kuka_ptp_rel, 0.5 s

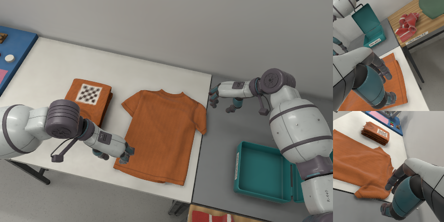R joints -31 111 69 79 129 -69 -58, 775 -497 138, 0 2 -100, 48 88 2, 36, tips 21 30 153, 30 86 155, 6 87 154. L joints 119 32 -70 117 100 -71 -13, 565 -88 145, 0 0 -100, 11 99 0, 34, tips 21 -31 153, 30 -86 155, 6 -85 155. Torso joints 271. Base. Camera 295 -201 986, 47 -8 -88, -3 -100 7

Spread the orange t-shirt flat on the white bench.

R: PTP_REL {A1 -2.58, A2 0.96, A3 0.33, A4 0.27, A5 2.33, A6 0.32, A7 -4.95}
R: GRIP(32.7)
R: SET_thumb({thumb_x 0.1, thumb_y 2.6, thumb_z -0.2})
R: SET_index({index_x -0.2, index_y -0.7, index_z 0.5})
R: SET_middle({middle_x 0.0, middle_y -1.7, middle_z -0.2})
L: PTP_REL {A1 0.86, A2 -10.57, A3 -3.35, A4 -4.60, A5 -4.07, A6 2.13, A7 3.31}
L: GRIP(29.2)
L: SET_thumb({thumb_x 0.2, thumb_y -2.5, thumb_z -0.4})
L: SET_index({index_x -0.1, index_y 3.0, index_z -0.5})
L: SET_middle({middle_x 0.0, middle_y 2.2, middle_z -1.2})
